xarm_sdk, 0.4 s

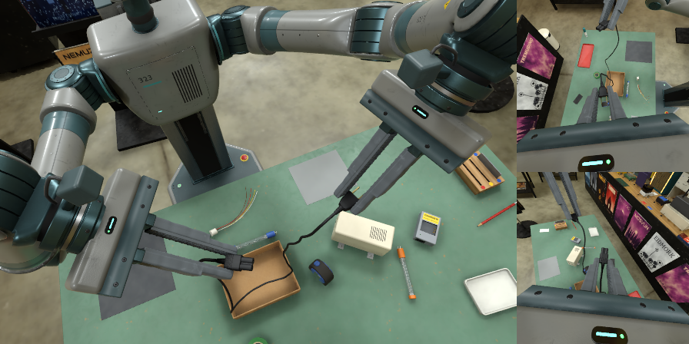R 708 -27 551, 40 62 -67, 84 -54 0, 19. L 703 175 548, 12 -53 -84, -98 -21 0, 22. Base. Camera 814 10 957, -45 13 -88, 41 91 -8
right.set_servo_cartesian([707.8, -26.7, 550.7, -179.8, -47.8, 56.9])
right.set_gripper_position(126)
left.set_servo_cartesian([703.0, 174.8, 547.9, -179.7, -33.0, -77.8])
left.set_gripper_position(145)
base.move(0.0, 0.0, 0.0)

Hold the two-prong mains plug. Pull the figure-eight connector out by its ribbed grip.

right.set_servo_cartesian([707.7, -26.5, 550.8, -179.8, -47.8, 56.9])
right.set_gripper_position(1)
left.set_servo_cartesian([702.7, 175.1, 547.9, -179.7, -33.0, -77.8])
left.set_gripper_position(1)
base.move(-0.1, -0.1, 0.0)
